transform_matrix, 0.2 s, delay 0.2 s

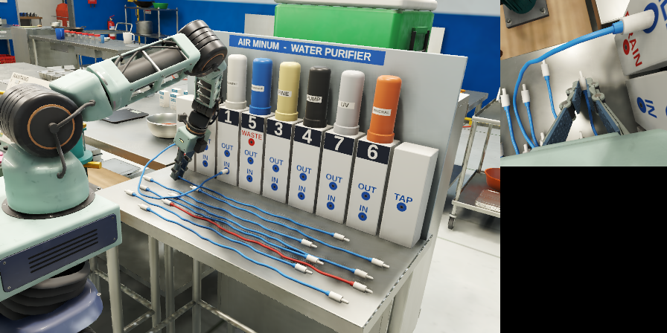R 606 277 24, 0 43 -90, 100 2 0, 13. Base. Camera -316 -682 563, 76 55 -36, 60 -80 5
matrix: -0.018 1.000 -0.005 0.606 0.903 0.018 0.429 0.277 0.429 0.003 -0.903 0.024; gripper: 0.013
base: 0.000 0.000 0.000

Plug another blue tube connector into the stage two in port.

matrix: 0.186 0.978 0.093 0.604 0.883 -0.208 0.420 0.277 0.430 0.004 -0.903 0.043; gripper: 0.000
